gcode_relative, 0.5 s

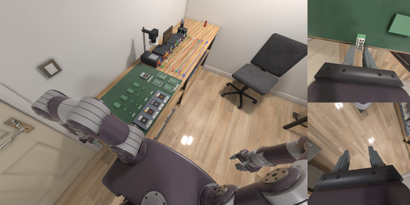R 335 -326 881, 0 0 -100, 46 89 0, 57. L -7 516 822, 0 0 -100, -2 -100 0, 27. Base. Head 31 56. Camera 1 38 1650, 48 29 -83, 52 -85 0

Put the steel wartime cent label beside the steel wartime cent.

T2 G91 G1 X-0.1 Y0.1 Z-0.2 A0.2 B-0.4 C0.0 S24.2
